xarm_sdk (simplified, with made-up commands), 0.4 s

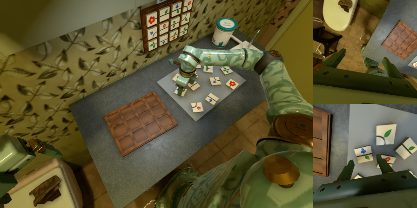R 445 -342 52, 0 -1 -100, 24 -97 1, 66. L 464 238 319, 0 0 -100, 0 -100 0, 110. Base. Camera 244 69 682, 33 -35 -88, -74 -67 -1
right.set_servo_cartesian([444.7, -342.1, 51.9, 179.1, -0.1, 14.1])
right.set_gripper_position(510)
left.set_servo_cartesian([464.4, 237.7, 319.1, 180.0, 0.1, 0.0])
left.set_gripper_position(850)
base.move(0.0, 0.0, 0.0)

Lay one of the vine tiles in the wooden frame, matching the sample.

right.set_servo_cartesian([448.6, -340.5, 48.0, 179.1, 0.0, 14.3])
left.set_servo_cartesian([464.3, 237.6, 319.2, 180.0, 0.0, 0.0])
base.move(-0.1, 0.0, 0.0)
